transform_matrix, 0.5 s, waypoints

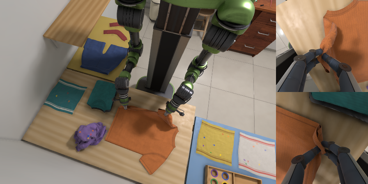R 387 -177 65, 0 0 -100, -90 -43 0, 0, tips 0 -8 146, 12 6 147, -12 4 147. L 365 133 140, 0 0 -100, 90 -44 0, 0, tips 0 6 146, 12 -6 148, -12 -5 147. Base. Camera 685 5 1081, -39 -11 -91, -31 95 1
right matrix: 0.428 -0.904 0.005 0.387 -0.904 -0.428 0.000 -0.177 0.002 -0.004 -1.000 0.065; gripper: 0.000; thumb: 0.000 -0.008 0.146; index: 0.012 0.006 0.147; middle: -0.012 0.004 0.147
left matrix: 0.438 0.899 -0.002 0.365 0.899 -0.438 0.002 0.133 0.000 -0.003 -1.000 0.140; gripper: 0.000; thumb: 0.000 0.006 0.146; index: 0.012 -0.006 0.148; middle: -0.012 -0.005 0.147
base: 0.000 0.000 0.000

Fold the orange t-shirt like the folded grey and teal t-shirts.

right matrix: 0.429 -0.903 0.003 0.362 -0.903 -0.429 -0.001 -0.183 0.003 -0.003 -1.000 0.062; gripper: 0.001; thumb: 0.000 0.017 0.132; index: 0.012 -0.014 0.138; middle: -0.012 -0.015 0.137
left matrix: 0.416 0.909 0.000 0.317 0.909 -0.416 0.000 0.121 0.000 0.000 -1.000 0.115; thumb: 0.000 -0.019 0.132; index: 0.012 0.014 0.137; middle: -0.012 0.014 0.137
